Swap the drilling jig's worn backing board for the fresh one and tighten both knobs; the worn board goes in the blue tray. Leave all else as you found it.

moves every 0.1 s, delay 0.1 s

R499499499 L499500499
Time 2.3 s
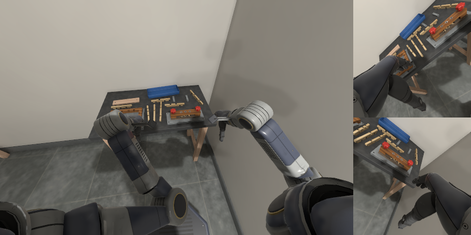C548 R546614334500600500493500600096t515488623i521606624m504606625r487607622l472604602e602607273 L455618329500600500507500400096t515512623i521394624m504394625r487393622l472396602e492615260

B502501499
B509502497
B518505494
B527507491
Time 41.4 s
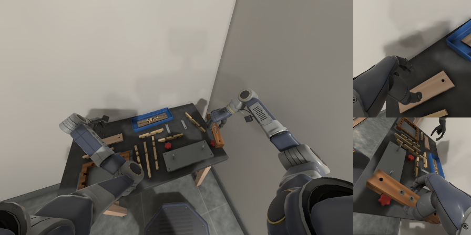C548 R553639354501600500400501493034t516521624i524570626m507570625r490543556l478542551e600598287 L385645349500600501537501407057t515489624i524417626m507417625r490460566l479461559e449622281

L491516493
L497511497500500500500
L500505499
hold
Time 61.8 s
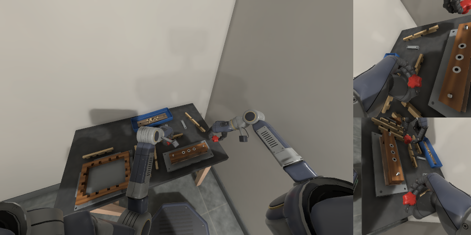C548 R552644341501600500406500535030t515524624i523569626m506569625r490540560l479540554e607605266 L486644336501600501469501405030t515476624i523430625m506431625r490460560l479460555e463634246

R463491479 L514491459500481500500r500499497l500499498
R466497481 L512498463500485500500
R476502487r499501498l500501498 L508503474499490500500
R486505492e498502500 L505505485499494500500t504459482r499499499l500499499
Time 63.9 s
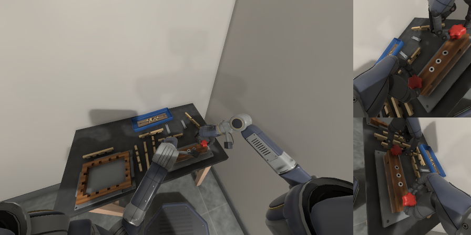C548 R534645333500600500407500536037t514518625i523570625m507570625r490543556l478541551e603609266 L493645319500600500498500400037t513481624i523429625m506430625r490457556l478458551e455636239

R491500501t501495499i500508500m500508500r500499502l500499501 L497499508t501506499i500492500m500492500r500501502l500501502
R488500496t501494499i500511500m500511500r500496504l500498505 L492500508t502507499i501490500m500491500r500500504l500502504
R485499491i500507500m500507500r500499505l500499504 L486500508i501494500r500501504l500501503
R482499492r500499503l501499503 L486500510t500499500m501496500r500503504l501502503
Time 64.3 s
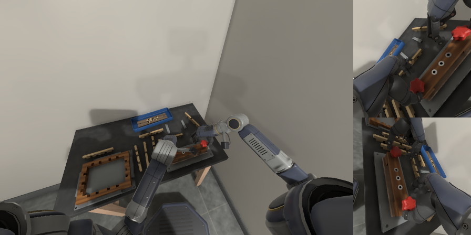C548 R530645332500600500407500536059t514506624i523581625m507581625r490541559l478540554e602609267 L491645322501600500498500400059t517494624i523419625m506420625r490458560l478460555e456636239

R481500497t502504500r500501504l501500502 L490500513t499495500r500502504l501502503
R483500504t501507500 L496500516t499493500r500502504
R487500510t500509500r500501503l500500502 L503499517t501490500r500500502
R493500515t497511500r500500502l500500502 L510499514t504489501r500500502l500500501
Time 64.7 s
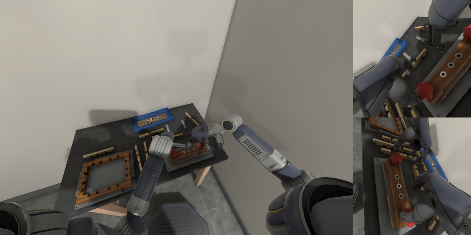C548 R524645333500600500407501536059t521507624i523581625m507581625r490542563l479540557e600610272 L489645329500600499498499400061t508495623i523419625m507419625r490460564l479462558e461635242

R499500517t494510500 L516499509t508488501r500500502l500499501
R507500516t490506500r500499501l500500502 L519500502t512490501r500500502
R513500513t489500500r500499501 L520500495t515495501l500499501
R517500507t491496501e505495499 L516500487t514503501
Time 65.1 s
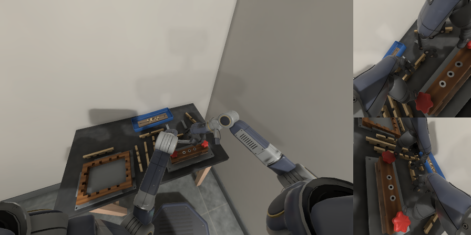C548 R525645339500600500407500536043t516523623i523581625m507581625r490541565l478539559e600609275 L495645330501600500498500400042t513476623i523419625m507419625r490460566l478461559e466634243

R517500500t493491501r500499501 L510501483t510508501
R515500493t497488501r500500501 L501501483t505511501
R510500487t501487501 L494500484t500512501
R504500484t505488501 L489500488t496512501
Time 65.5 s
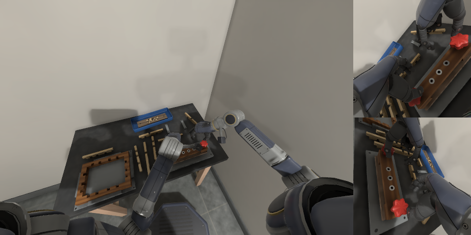C548 R531645338500600500407500536050t506515624i523581625m507581625r490540566l478539559e601608271 L496645324501600500498500400049t525482624i523419625m507419625r490460566l478461559e460635240

R499500483t508491501 L485500492t495510501
R494500485t510496500 L484500497500500501500t493508500
R490499487t510501500 L484500503t492504500
R486499491t509504500 L486500508t491500500
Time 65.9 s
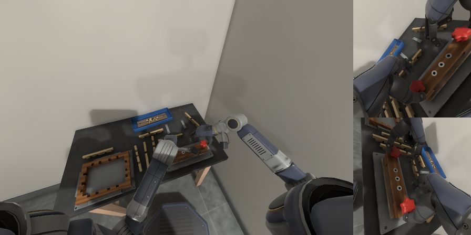C548 R530645333500600500407500535063t513503624i523581625m507581625r490540566l478539559e602610267 L491645323500600500498500400062t522496624i523419625m507419625r490460566l478461559e457636239

R484500496t507507500 L489500512t490495500
R484500503t504509500 L495499515t491491500
R486500509t501511500 L501499516t495488500
R492500513t498511500 L509499513t500486500
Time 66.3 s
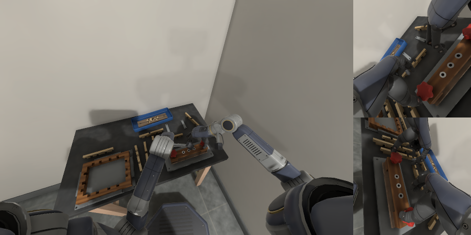C548 R524645333500600500407500536059t523507624i523581625m507581625r490540566l478539559e600610272 L489646328499600500498500400063t507497624i523419625m507419625r490460566l478461559e461635242

R499499515t495510500 L514499509t505486500
R506500515t492506500e501494509 L517499502t509488500
R511500513t490501501 L519499495t513493501
R516500507t489496501 L517500489t513501501
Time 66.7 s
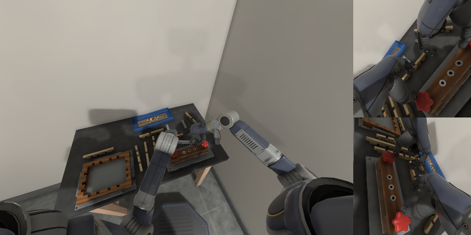C548 R525645339500600500407500536043t520523623i523581625m507581625r490540566l478539559e600608275 L495645330500600500498500400041t507475622i523419625m507419625r490460566l478461559e465634243

R518501500t490491501 L512501485t513508502
R517501493t493487501 L503501482t509514502
R512501487t499484501 L495500483t504517502
R505500484t503485501 L489500487t499518502
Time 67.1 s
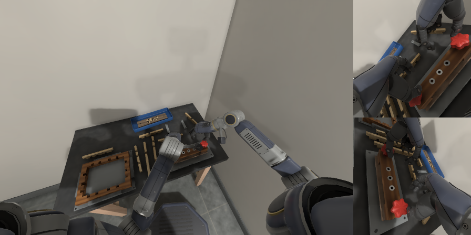C548 R531645338500600500407500536049t506517624i523581625m507581625r490540566l478539559e601609270 L496645324500600500498500400046t524480624i523419625m507419625r490460566l478461559e460635240

R499499483t507489500 L485500492t495515501
R493499485t509494500 L483500497t494510500
R489500488t510499500 L483500503t493505500
R486500492t509503501 L486500508t491500500
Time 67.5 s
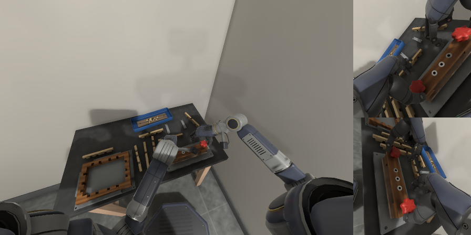C548 R530645333500600500407500535063t512503624i523581625m507581625r490540566l478539559e601610267 L491645323500600500498500400063t522497624i523419625m507419625r490460566l478461559e456636240

R484500496t507507501 L490500512t491496500e509498502
R485500502t504509500 L496500515t492492500
R487500508t501512500 L502500515t495488500
R492500513t498512500 L508500513t500486500
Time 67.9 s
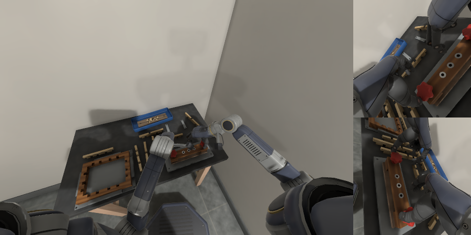C548 R524646333500600500407500536060t522506624i523581625m507581625r490540566l478539559e600611272 L489646328499600499498499400065t508498623i523419625m507419625r490460566l478461559e461635242

R498499516t494511500e499494514 L514499509t505485501
R505500516t492507500 L518499502t510487501
R512500513t490502500 L519499496t514491501
R517500507t490497500 L517500489t515499502
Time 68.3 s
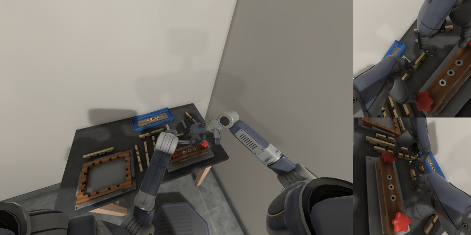C548 R525645339500600500407500536043t520523624i523581625m507581625r490540566l478539559e600609275 L495645330500600500498500400042t507476622i523419625m507419625r490460566l478461559e466634243

R518500500t490492500 L512501484t514507502
R516501493t493487501 L504501482t510513502
R512501487t498484501 L496501483t505517502
R506500484t503485501 L489500487t499517501
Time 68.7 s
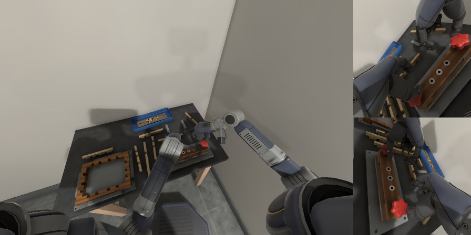C548 R531646338500600501407500536049t506517623i523581625m507581625r490540566l478539559e601609270 L496645324500600500498500400046t525480624i523419625m507419625r490460566l478461559e461635240

R499499483t507489501 L485500492t496514500
R493499485t510494501 L483500498t494511500
R489500487t510499501 L483500503t493506500
R486500492t509503501 L486500508t492501500
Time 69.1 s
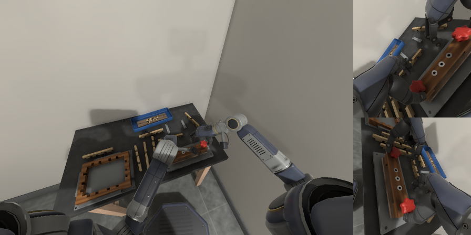C548 R529646332500600500406500535063t512503624i523581625m507581625r490540566l478539559e601611267 L491646323500600500498500400063t523497624i523419625m507419625r490460566l478461559e457636239

R484500497t507507501e497499507 L490500512t491496500
R484500502t504509501 L496500514t491492500
R487500508t501511500 L502499515t494488500
R493500513t498512500 L509499513t499486500
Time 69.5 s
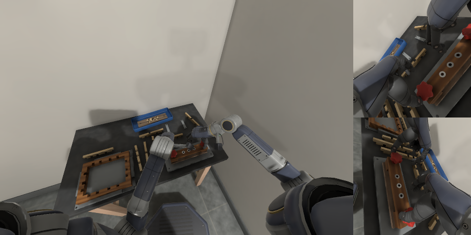C548 R524646333500600500407501536060t522506625i523581625m507581625r490540566l478539559e600611272 L489646328499600499498499400065t508498623i523419625m507419625r490460566l478461559e461635242

R498500516t495511500 L514499509t504485501
R505500516 L517499503t510486501
R512500513t490502500 L519499497t514490501
R517500507t489497500 L518500489t515497501
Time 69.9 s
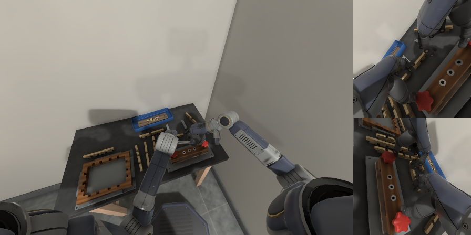C548 R525646339500600500407500536043t521522624i523581625m507581625r490540566l478539559e600609274 L495646330500600500498500400043t506476622i523419625m507419625r490460566l478461559e465634243

R519501501t490492500 L513501484t515506502
R517501493t493487500 L503501482t511513502
R512500487t498484501 L495501483t506516502
R505500484t503485501 L489500487t500517502
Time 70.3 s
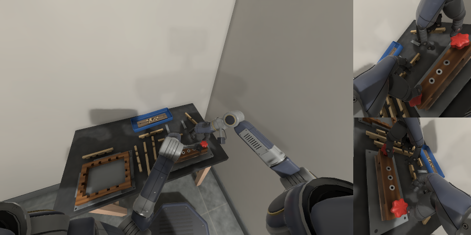C548 R531646338500600500407500536049t506517623i523581625m507581625r490540566l478539559e600610270 L496646324500600500498500400045t525479624i523419625m507419625r490460566l478461559e460635240

R499500483t507489501 L485500492t496515501
R494499485t509494500e502501493 L484500497t495511500
R489499487t509499500e501500497 L484500503t493506500
R486500492t509503500 L486500508t492501500
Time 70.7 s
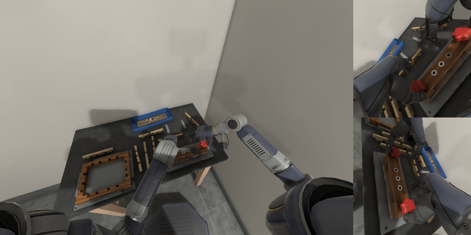C548 R530646332500600500407500536063t512503624i523581625m507581625r490540566l478539559e601611267 L491646323500600500498500400063t524496624i523419625m507419625r490460566l478461559e456636239

R485500494500498500500t507506501 L488500510500498500500t491497500
R491500487500489500500t504509500 L485500503500491500500t490491500
R499499481500480500500t501511500 L482499493501483500500t492488500
R513499488500476500500t499508500 L493499483501479500500t495488500
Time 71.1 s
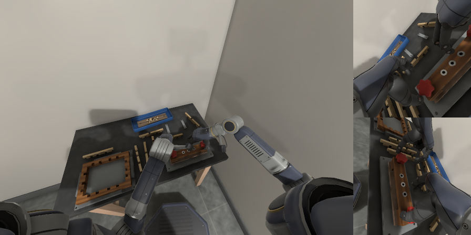C548 R527646327500600500402500521055t519510624i523581625m507581625r490540566l478539559e602610268 L485646323500600500512500401059t513492624i523419625m507419625r490460566l478461559e456636239

R524499499500476500500t497502500 L508499478500478500500t501495500e507500496
R522499511499476500500 L519500485500478500500t503498500e522497500
R513500518499477500500t498499500 L523499494500480500500e531493504
R505500514500486500500 L515499499500488500500t502501500
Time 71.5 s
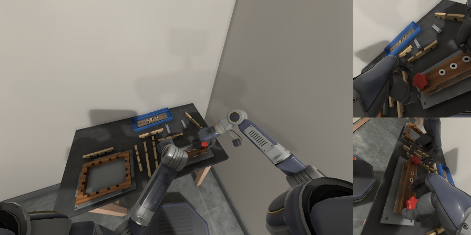C548 R535646331500600500401500485053t516513624i523581625m507581625r490540566l478539559e602604277 L491646318500600501543500410053t514487624i523419625m507419625r490460566l478461559e462634239

R500499505500495500500
Rt499500500
L498499498500500500500
hold
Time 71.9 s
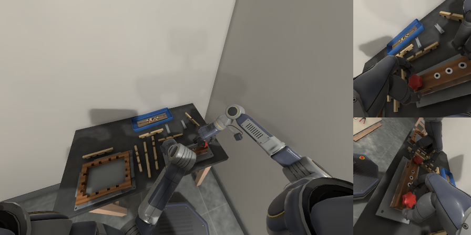C548 R535646332500600500402500480053t515513624i523581625m507581625r490540566l478539559e602603278 L493646318500600501546500411054t515488624i523419625m507419625r490460566l478461559e464634239

hold
R500501500 L500501500
hold
hold
